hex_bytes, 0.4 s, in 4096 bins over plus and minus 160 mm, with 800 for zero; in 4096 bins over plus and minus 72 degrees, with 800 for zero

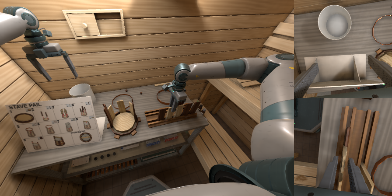R 166 502 410, 0 100 -1, -24 1 97, 26. L -484 310 485, 0 100 0, 97 0 24, 128. Base. Camera 1508, 0 71 71, 100 0 0

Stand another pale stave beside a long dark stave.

7FD7FD818800800800CC87FB8027FC800800800000800800800
